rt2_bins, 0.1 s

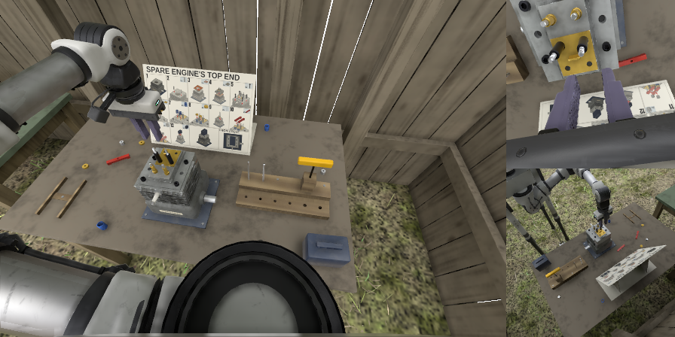R 651 264 281, 0 0 -100, 15 99 0, 25. Base. Head 0 54. Camera 243 0 693, 59 0 -81, 0 -100 0

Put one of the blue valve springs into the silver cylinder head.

0 127 145 124 128 128 130 171 128 128 128 128 128
